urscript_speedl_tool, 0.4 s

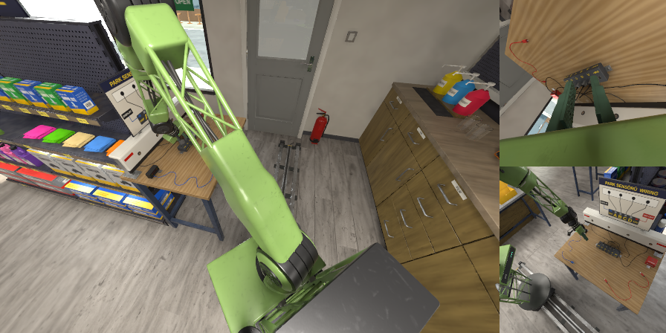R -388 641 764, 6 86 50, -57 44 -69, 27. Base. Camera 1652, 0 76 65, 100 0 0

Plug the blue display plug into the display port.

speedl(in_tool([0.075, -0.005, -0.007, 0.07, -0.03, -0.69]), a=5)
rq_move(189)
set_base([0.000, 0.000, 0.000])
